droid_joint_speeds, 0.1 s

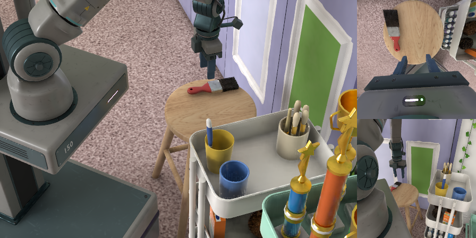R joints -51 50 14 104 -27 31 39, 301 439 616, 3 -4 -100, 71 -70 5, 50. Torso joints 360. Camera 840 -781 1723, -33 63 -70, 89 45 -1

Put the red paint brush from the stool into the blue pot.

[-1.12, 0.24, -0.94, 0.16, -0.25, -1.17, 1.04, 0.54, 0.000]
